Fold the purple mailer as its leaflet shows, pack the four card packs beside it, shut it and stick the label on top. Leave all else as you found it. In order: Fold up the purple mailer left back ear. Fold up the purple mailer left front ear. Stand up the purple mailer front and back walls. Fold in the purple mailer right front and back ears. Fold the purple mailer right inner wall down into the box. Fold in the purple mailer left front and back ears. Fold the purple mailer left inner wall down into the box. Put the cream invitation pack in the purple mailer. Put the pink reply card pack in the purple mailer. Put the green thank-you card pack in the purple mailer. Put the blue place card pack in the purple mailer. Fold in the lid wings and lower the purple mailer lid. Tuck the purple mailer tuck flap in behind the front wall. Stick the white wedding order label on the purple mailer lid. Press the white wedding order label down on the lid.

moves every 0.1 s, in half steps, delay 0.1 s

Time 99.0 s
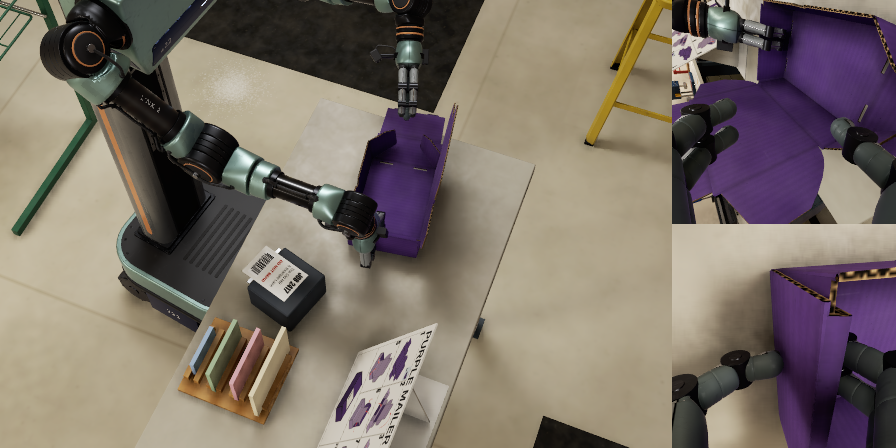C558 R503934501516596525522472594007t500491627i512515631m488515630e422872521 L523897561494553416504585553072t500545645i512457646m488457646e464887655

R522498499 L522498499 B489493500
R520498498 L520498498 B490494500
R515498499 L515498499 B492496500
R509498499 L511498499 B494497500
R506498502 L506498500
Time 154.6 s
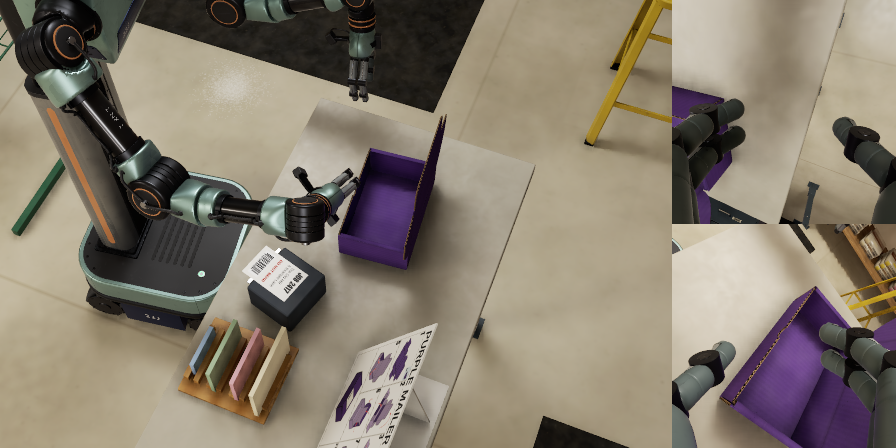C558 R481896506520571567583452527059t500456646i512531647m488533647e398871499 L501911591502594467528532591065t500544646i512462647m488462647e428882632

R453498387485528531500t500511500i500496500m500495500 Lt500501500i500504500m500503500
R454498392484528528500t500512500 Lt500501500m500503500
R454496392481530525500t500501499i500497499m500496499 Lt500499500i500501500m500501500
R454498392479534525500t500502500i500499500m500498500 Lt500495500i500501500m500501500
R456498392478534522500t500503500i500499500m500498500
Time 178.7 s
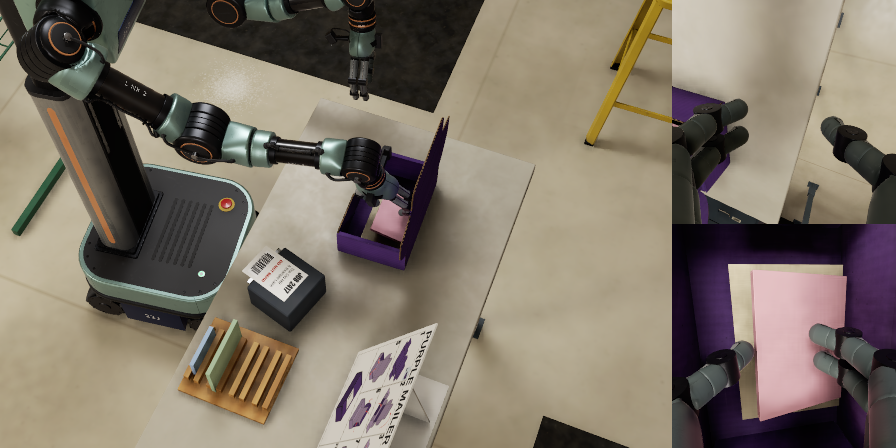C558 R512922521522596517593485466049t500465644i512528647m488533646e422863528 L501911592502594467528531591056t500537646i512465647m488465647e428882632

R466414489t500505501
R445438463501500503500t500506501
R431470437501500504500
R425488420t500502500
R425492416503502503500
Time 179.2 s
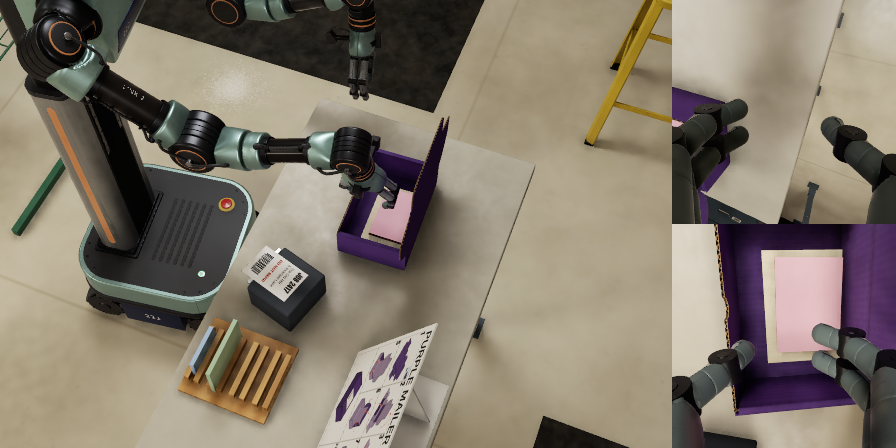C558 R501907513517597519593490465043t500469646i512529647m488529647e416868523 L501911592502594467528532591056t500537646i512465647m488465647e428882632

R426494418503502503500
R426494418
R425494420501500504500
R425494420
R429494421501502503500
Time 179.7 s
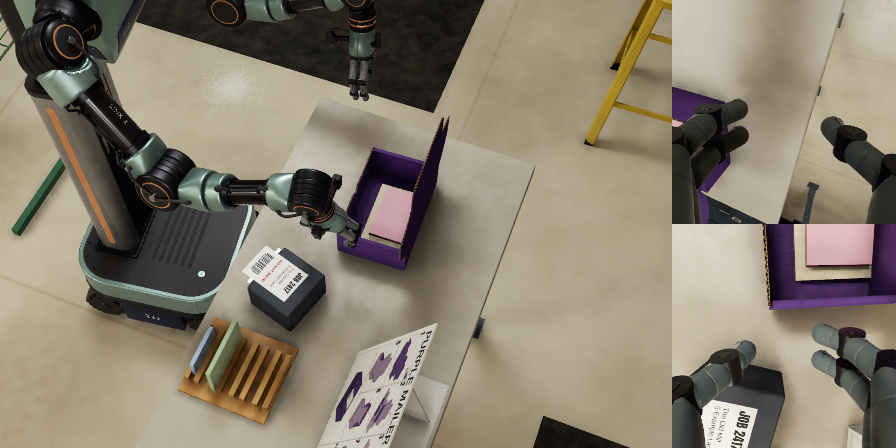C558 R479905488515597520593493464042t500470646i512529647m488529647e398873501 L501911592502594467528532591056t500537646i512465647m488465647e428882633

R427494421501502503500
R427492421501502503500
R427492421501502503500
R427494421501500504500
R425494420501500504500
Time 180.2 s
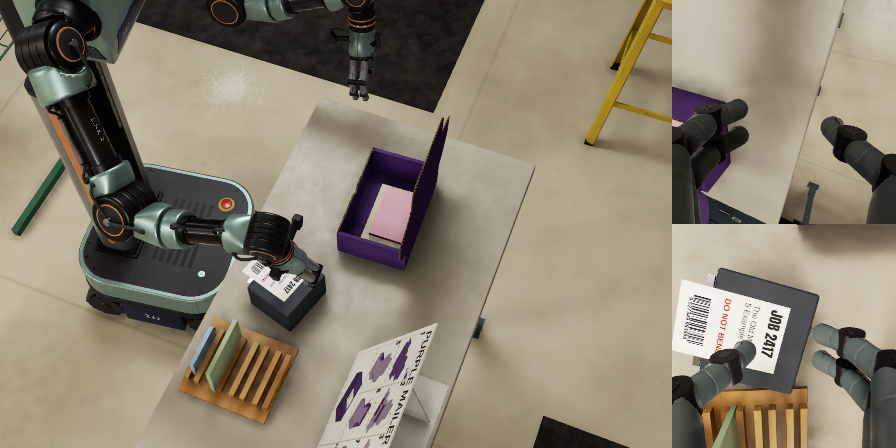C558 R459904465513597521593496463042t500470645i512529647m488529647e380868483 L501911592502594467528532591056t500537646i512465647m488465647e428882632

R429492421501502503500
R429492421
R427494423501502503500
R425496427
R422504442499500502500
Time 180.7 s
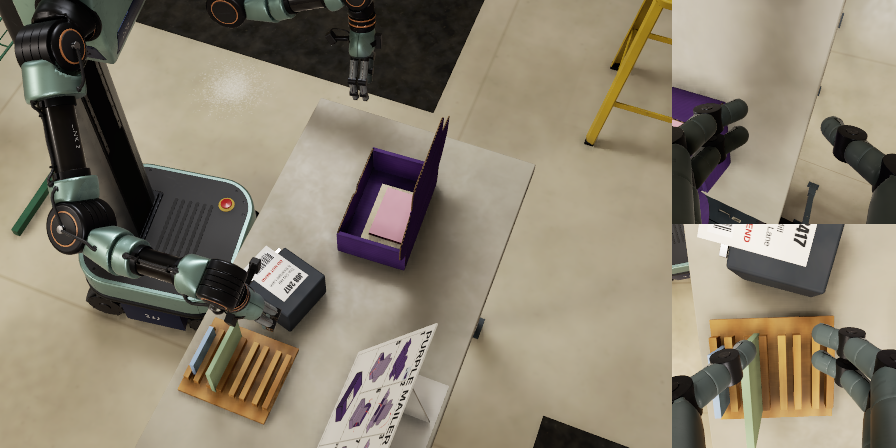C558 R440903443511597522592498461042t500470646i512529647m488529647e365856471 L501911591502594467528531591056t500537646i512465647m488465647e428882633

R420514461499500502500
R451510483
R482500498
hold
hold
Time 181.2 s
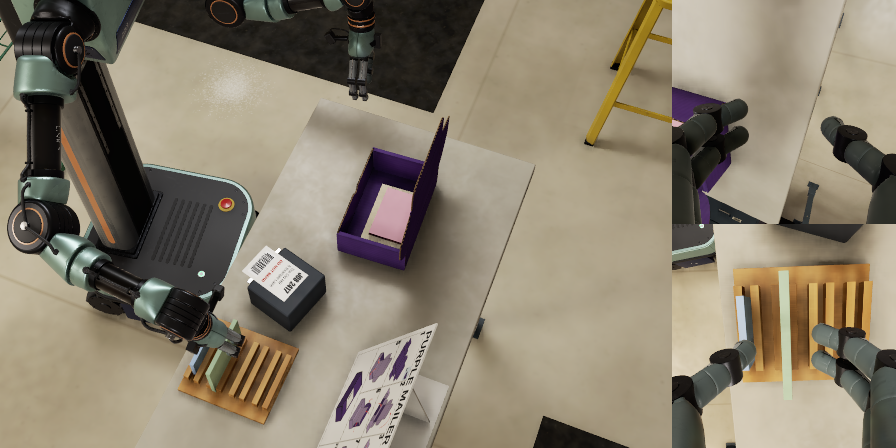C558 R427905435510597522592499461042t500470645i512529647m488529647e355851468 L501911592502594467528531591056t500537646i512465647m488465647e428882633

hold
hold
R495498503
R494498504
hold
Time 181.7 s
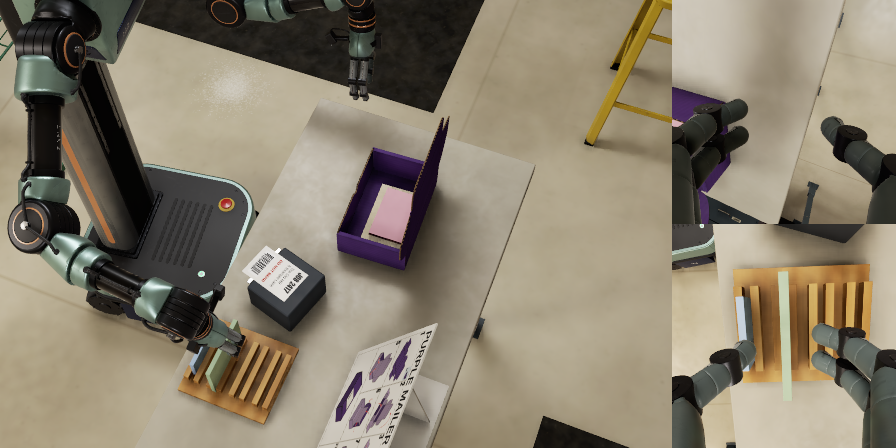C558 R427905436510597522592499461042t500470645i512529647m488529647e355850468 L501911592502594467528531591056t500537646i512465647m488465647e428882633

hold
hold
R499512504
R499526504499502502500
R499532504
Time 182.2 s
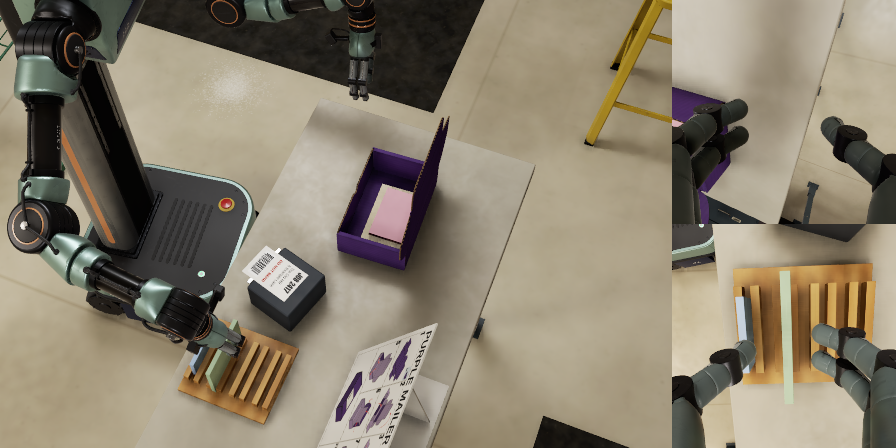C558 R427909436510597522592500461042t500470645i512529647m488529647e355852469 L501911592502594467528531591056t500537646i512465647m488465647e428882633

R501530503
R499530502500500500500
R499528504
R499516504
hold
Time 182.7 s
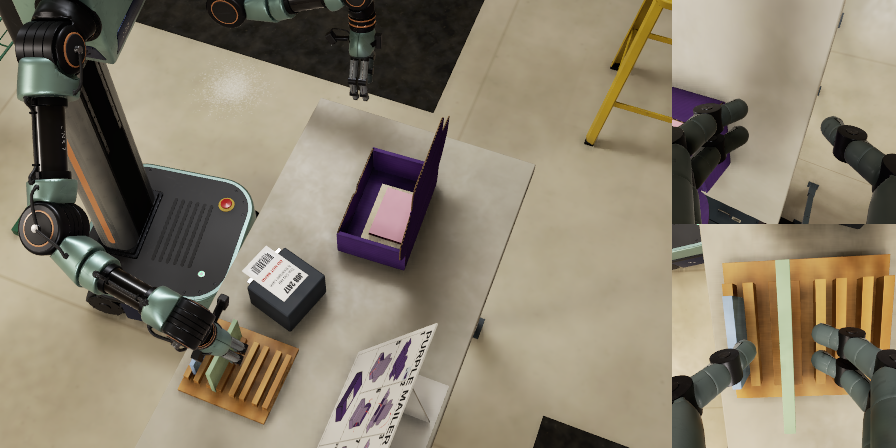C558 R427916436509597522592500460042t500470645i512529647m488529647e358856471 L501911592502594467528531591056t500537646i512465647m488465647e428882633

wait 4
R499496502
hold
hold
hold
Rt500505500i500495500m500495500
hold
Rt500505500i500495500m500495500
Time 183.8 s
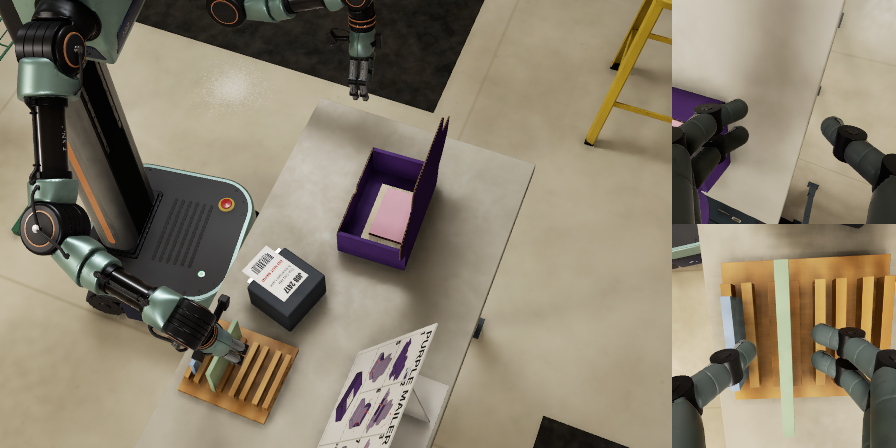C558 R427917436509597522592500460038t500472646i512527647m488527647e358857471 L501911592502594467528531591056t500537646i512465647m488465647e428882633

Rt500505500i500495500m500495500
Rt500505500i500495500m500495500
Rt500505500i500495500m500495500
Rt500505500i500495500m500495500
Rt500505500i500495500m500495500
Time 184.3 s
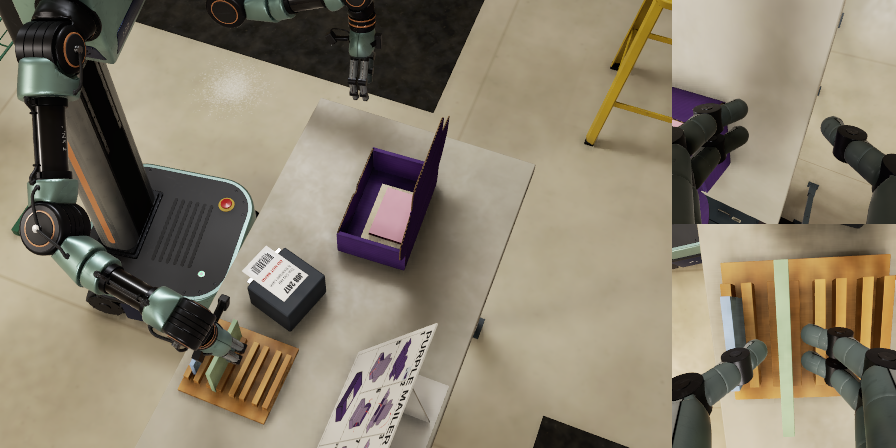C558 R427917436509597522592500461023t500480645i512520647m488520647e358857471 L501911592502594467528531591056t500537646i512465647m488465647e428882633

Rt500505500i500495500m500495500
Rt500505500i500495500m500495500
Rt500505500i500495500m500495500
Rt500505500i500495500m500495500
Rt500505500i500495500m500495500
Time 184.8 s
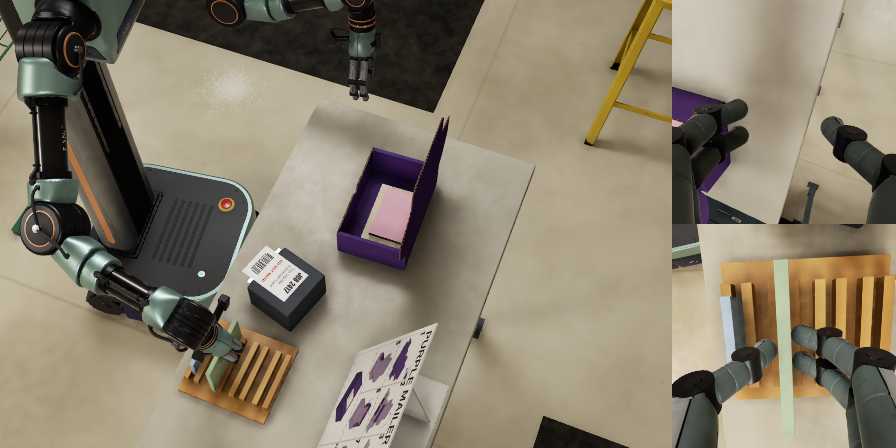C558 R427917436509597522592500460008t500487646i512513647m488513647e358857471 L501911592502594467528531591056t500537646i512465647m488465647e428882633

Rt500501500i500499500m500499500
Rt500506497i500495498m500495498
Rt500511494i500491496m500491496
Rt500515492i500488494m500488494
Rt500514493m500489495
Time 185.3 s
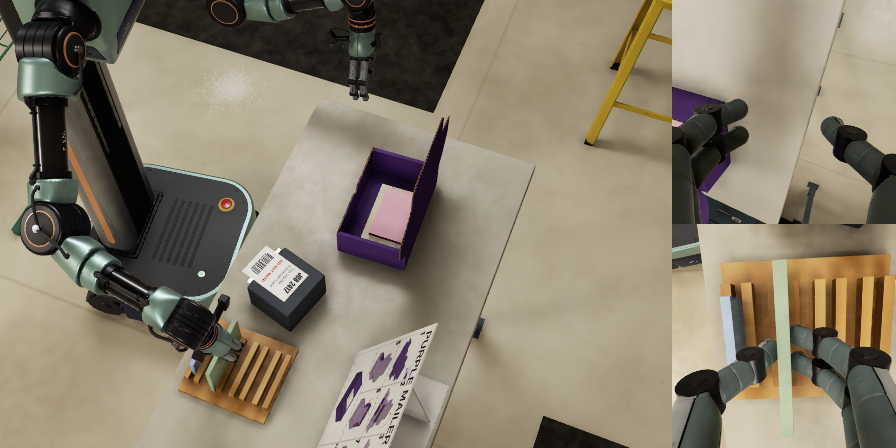C558 R427917436509597522592500460004t500490645i512510646m488510646e358857471 L501911592502594467528531591056t500537646i512465647m488465647e428882633

Rt500514493i500488495m500488495
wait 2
R497464503
R497432503
R497420503
R498422506
R505424516501500498500
